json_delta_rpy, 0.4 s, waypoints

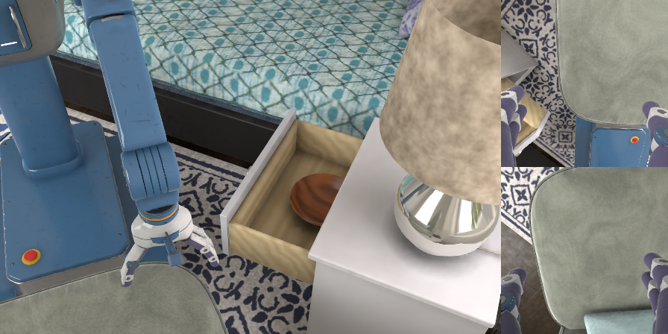R 659 -225 684, 0 0 -100, 0 100 0, 126, tips 0 -75 146, 12 74 147, -12 74 147. L 659 225 685, 0 0 -100, 0 -100 0, 126, tips 0 75 145, 12 -74 147, -12 -74 147. Camera 1191 188 1459, -66 22 -72, 33 94 -1

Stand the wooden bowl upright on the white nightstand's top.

{"right": {"position": {"x": -0.6, "y": -0.2, "z": 9.7}}, "left": {"position": {"x": -0.6, "y": 0.0, "z": 9.7}}}
